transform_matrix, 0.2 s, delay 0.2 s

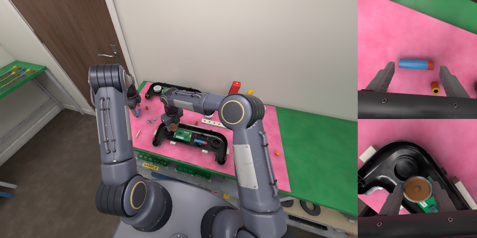R 450 178 80, -1 -1 -100, 84 -54 0, 49. L 523 450 54, 0 0 -100, 97 25 0, 76. Base. Camera 45 24 715, 58 17 -80, 29 -96 0
right matrix: 0.545 0.838 -0.005 0.450 0.838 -0.545 -0.008 0.178 -0.010 0.000 -1.000 0.080; gripper: 0.049
left matrix: -0.251 0.968 -0.002 0.523 0.968 0.251 -0.003 0.450 -0.002 -0.002 -1.000 0.054; gripper: 0.076
base: 0.000 0.000 0.000

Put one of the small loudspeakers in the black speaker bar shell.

right matrix: 0.496 0.868 -0.002 0.440 0.868 -0.496 -0.003 0.207 -0.003 0.000 -1.000 0.069; gripper: 0.047
left matrix: -0.251 0.968 -0.002 0.523 0.968 0.251 -0.003 0.450 -0.002 -0.003 -1.000 0.054
